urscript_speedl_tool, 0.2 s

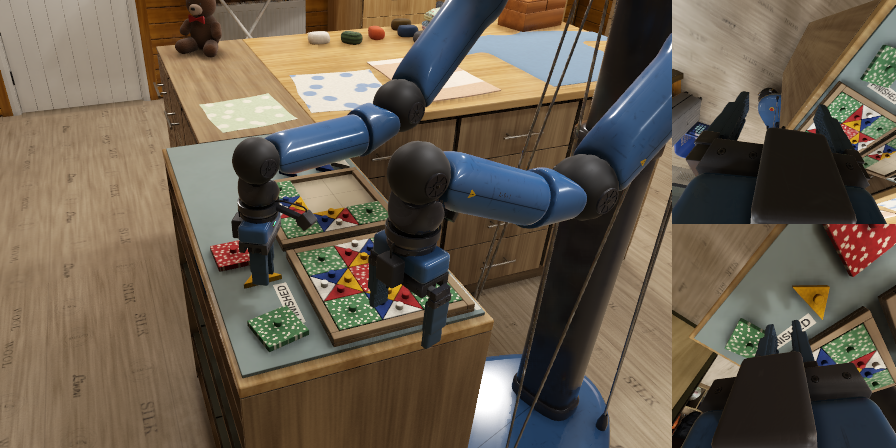R -120 661 871, 0 100 0, 17 0 98, 23. L 104 558 641, 0 100 0, -62 0 78, 94. Base. Camera 1610, 1 54 84, 100 -2 0

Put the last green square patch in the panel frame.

speedl(in_tool([0.000, 0.000, 0.000, 0.00, 0.00, 0.00]), a=5) # right
rq_move(192) # right
speedl(in_tool([0.000, 0.000, 0.000, 0.00, 0.00, 0.00]), a=5) # left
rq_move(0) # left
set_base([0.074, 0.226, -0.02])
